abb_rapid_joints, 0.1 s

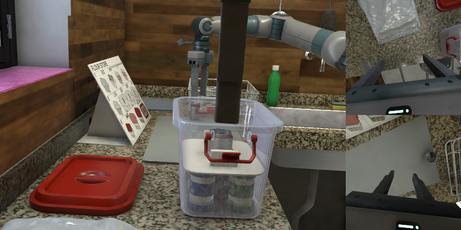R joints 116 62 -114 97 -78 87 -123, 584 -449 143, 0 1 -100, -41 -91 0, 61. L joints 148 72 -125 95 -72 109 -159, 481 555 310, 0 0 -100, 0 -100 0, 128. Torso joints 629. Base. Camera 485 1005 392, 13 -96 -23, -99 -14 4
T_ROB_R: MoveAbsJ [116.0,62.2,-114.3,97.3,-78.1,87.3,-123.5], vmax, fine, tool0;
T_ROB_R: g_MoveTo 61.4;
T_ROB_L: MoveAbsJ [147.7,71.6,-124.8,94.7,-71.8,109.1,-159.1], vmax, fine, tool0;
T_ROB_L: g_MoveTo 128.0;
Set_torso [629.3];
Set_base [0.0,0.0,0.0];

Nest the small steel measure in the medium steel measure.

T_ROB_R: MoveAbsJ [114.6,64.5,-115.7,89.9,-79.8,86.6,-133.0], vmax, fine, tool0;
T_ROB_L: MoveAbsJ [147.7,71.6,-124.8,94.6,-71.8,109.2,-159.2], vmax, fine, tool0;
Set_torso [628.4];
Set_base [0.0,0.2,0.0];
